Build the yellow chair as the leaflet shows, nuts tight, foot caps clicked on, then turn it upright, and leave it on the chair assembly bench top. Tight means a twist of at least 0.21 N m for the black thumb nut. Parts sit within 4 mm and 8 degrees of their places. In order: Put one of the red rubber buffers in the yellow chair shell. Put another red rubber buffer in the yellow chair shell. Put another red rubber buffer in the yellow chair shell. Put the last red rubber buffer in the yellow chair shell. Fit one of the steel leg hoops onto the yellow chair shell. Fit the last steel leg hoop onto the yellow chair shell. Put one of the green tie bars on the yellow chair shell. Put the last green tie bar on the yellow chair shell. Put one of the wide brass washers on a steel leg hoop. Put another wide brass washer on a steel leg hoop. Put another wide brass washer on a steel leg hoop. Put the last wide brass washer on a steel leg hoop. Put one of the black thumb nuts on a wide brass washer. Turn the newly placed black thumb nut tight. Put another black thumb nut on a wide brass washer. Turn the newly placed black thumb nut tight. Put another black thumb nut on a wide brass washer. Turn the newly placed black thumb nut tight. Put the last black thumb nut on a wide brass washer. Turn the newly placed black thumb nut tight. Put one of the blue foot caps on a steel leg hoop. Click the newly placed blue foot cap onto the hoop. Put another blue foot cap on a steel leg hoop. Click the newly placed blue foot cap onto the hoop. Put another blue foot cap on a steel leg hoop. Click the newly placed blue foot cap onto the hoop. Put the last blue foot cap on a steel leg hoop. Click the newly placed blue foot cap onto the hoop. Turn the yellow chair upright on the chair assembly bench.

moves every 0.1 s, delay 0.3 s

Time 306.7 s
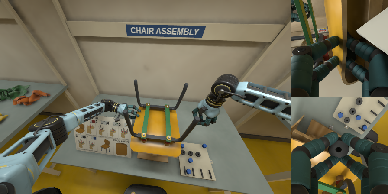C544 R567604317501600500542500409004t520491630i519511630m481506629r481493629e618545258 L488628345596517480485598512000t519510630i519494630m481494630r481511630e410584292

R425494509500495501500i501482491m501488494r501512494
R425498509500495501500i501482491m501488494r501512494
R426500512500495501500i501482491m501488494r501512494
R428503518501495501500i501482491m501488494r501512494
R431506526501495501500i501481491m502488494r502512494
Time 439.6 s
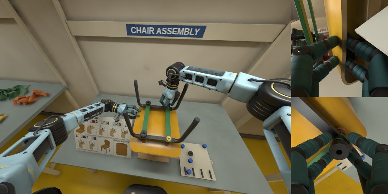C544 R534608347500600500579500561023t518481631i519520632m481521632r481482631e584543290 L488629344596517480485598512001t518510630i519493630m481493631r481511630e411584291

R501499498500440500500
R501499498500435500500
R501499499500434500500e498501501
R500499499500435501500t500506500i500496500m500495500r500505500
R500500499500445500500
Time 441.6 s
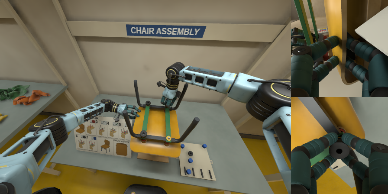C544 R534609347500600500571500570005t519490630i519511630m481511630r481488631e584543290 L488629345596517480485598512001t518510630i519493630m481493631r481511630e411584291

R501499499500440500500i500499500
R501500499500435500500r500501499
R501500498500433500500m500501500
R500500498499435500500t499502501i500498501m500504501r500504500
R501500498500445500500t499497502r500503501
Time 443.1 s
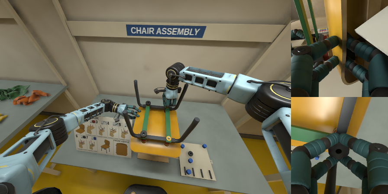C544 R534609347500600500498500600000t520494628i519506628m481506628r481492629e584545290 L488629344596517480485598512001t518510630i519493630m481493631r481511630e411584291

R500498499500542500500t499497501i500500499m500500499r500502499
R500498499500526500500t499490502i500509502m500509502r500493502
Rt499490502i500510502m500509502r500492502
Rt499491502i500511503m500509503r500491502
Ri500509502m500508503r500492502
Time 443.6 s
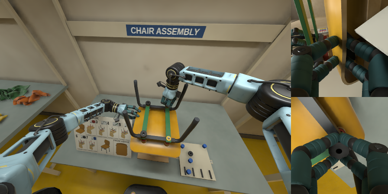C544 R534609347500600500568500574000t519493629i519506629m481507628r481492629e584544290 L487629344596517480485598512001t518510630i519493630m481493631r481511630e411584291

Rt500499500i500503500m500503501
Rt500501500i500499500m500499500r500499500 Lt501474484i499531481m499534476r499459463
Rr500502500
hold
R502500497
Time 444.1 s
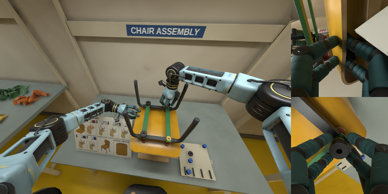C544 R534608347500600500579500561019t518482631i519518631m481518632r481481632e584544290 L488629344596517480485598512001t519510630i519493630m481493631r481511630e411584291

hold
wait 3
R500499499500492501500
R500499499500481501500
R501499499500464500500
R501499498500450500500e498501501
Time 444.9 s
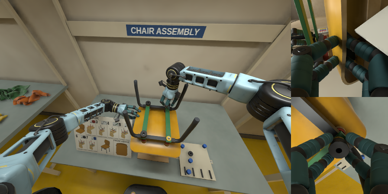C544 R534609347500600500579500561018t518483631i519517631m481517631r481483632e584544290 L488629345596517480485598512001t519510630i519493630m481493631r481511630e411584291

R501499498500440500500
R500500498500436500500
R500500498500434500500
R500500498500435500500t500505500i500494500m500494500r500506500
R501499498500445500500
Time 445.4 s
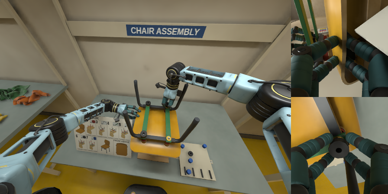C544 R534609347500600500542500591018t518483631i519517631m481517631r481483632e584544290 L488629344596517480485598512001t519510630i519493630m481493631r481511630e411584291

R501499499500459500500t500505500
R501499499500483500500t500504498i500494497m500494497r500507497
R501499499500506500500t500508496i500485493m500486493r500515493
R501499498500530500500t500509496i500483492m500485493r500516492
R501499498500548500500t500506498i500488495m500491496r500511495e498496500
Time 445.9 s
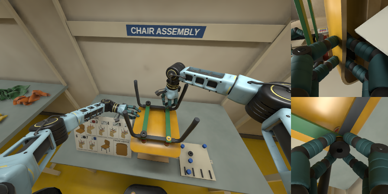C544 R534609347500600500464500593010t518488631i519513632m481512632r481488632e585546290 L488629344596517480485598512001t519510630i519493630m481493631r481511630e411584291

R500498498501560500500t500507497i500488494m500490495
R500498498501565500500t500508496i500486493m500488494r500512494
R500498498501566500500t500509496i500484493m500486494r500514493
R501498499500565500500t500507497i500487494m500489495r500512494
R501498499500555500500t500502499i500496498m500496498r500504498
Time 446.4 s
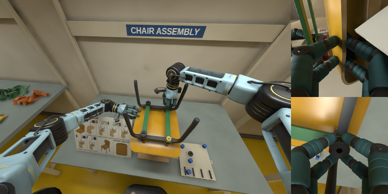C544 R534609347500600500498500600006t519489630i519511630m481509630r481490630e584545290 L488629344596517480485598512001t519510630i519493630m481493631r481511630e411584291

R500498499500541500500t500499500i500501500m500502500r500499500
R500498499501517500500t500497500i500503500m500504500r500497500
R500498499501495500500i500503500
R501499499500470500500
R501500498500452500500
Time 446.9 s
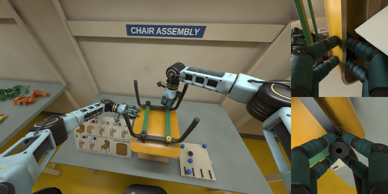C544 R534609347500600499568500574007t519488630i519511630m481509630r481489630e584544290 L488629344596517480485598512001t519510630i519493630m481493631r481511630e411584291

R501500498500440500500e499503501
R501500498500435500500
R500500498500434500500
R501500498500435500500t500497501i500496500m500498501r500503500
R501499498500445500500
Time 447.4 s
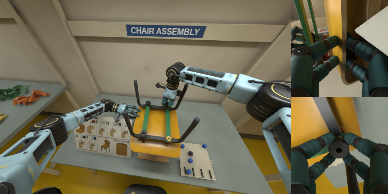C544 R534609347500600500542500591013t519486630i519515631m481513630r481486631e585545290 L488629345596517480485598512001t519510630i519493630m481493631r481511630e411584291

R501499499500459500500i500501501m500500501r500499501
R500499498500483500500t500510497i500485494m500487494r500514494
R500499498500505500500t500522490i500469482m500472483r500529483
R500499498500530500500t499527485i500462472m500465473r500536473e497498501
R501499498500548500500t499518491i500470480m500473482r500528481
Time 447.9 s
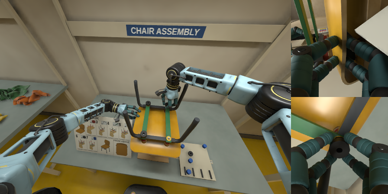C544 R534609347500600500464500593015t519483631i519514631m481512631r481488631e585546290 L488629344596517480485598512001t519510630i519493630m481493631r481511630e411585291

R501498498500560500500t499515493i500473483m500476485r500525484
R501497498500565500500t499514493m500477485
R500498498500567500500t499513494i500476485m500479487r500523486e496495501
R500498498500565500500t499512494i500477486m500480488r500522487
R500498498501555500500t499507497i500484491m500487493r500515492
